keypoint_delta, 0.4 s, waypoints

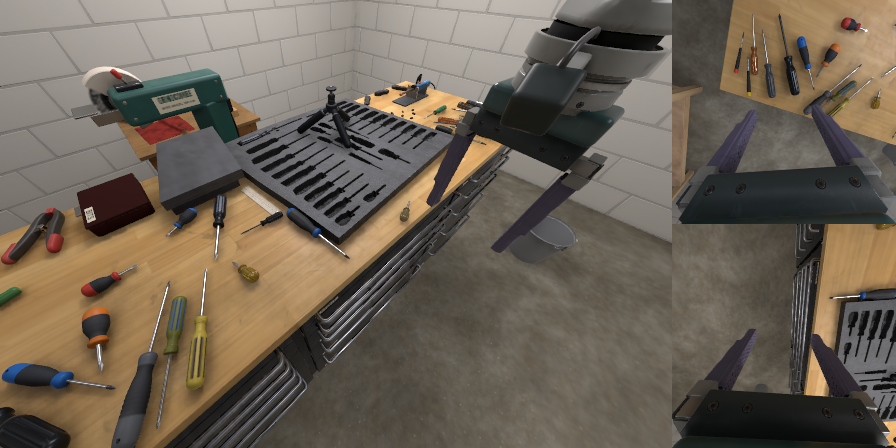R 160 201 186, -5 100 1, -62 -3 78, 80. L -414 166 -68, -3 100 8, 38 -6 92, 80. Camera 437, 0 76 65, 100 0 0

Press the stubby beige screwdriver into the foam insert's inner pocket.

R500540500500500500500500500 L500540500500500500500500500
